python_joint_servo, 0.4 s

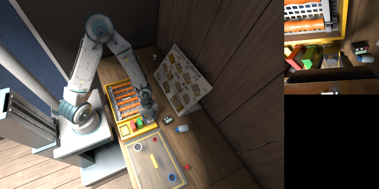R joints -35 36 -45 135 16 17 72, 409 -101 82, 0 -35 -94, 100 -1 0, 56. Torso joints 544. Base. Camera 234 -402 881, 21 51 -83, 92 -38 0
arm.servo_j([-0.616, 0.635, -0.787, 2.359, 0.276, 0.290, 1.255])
arm.gripper.move(0.056)
torso.move(0.544)
base.move(0.000, 0.000, 0.000)

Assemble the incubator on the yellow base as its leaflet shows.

arm.servo_j([-0.598, 0.503, -0.849, 2.296, 0.254, 0.473, 1.159])
base.move(0.000, 0.000, -0.001)
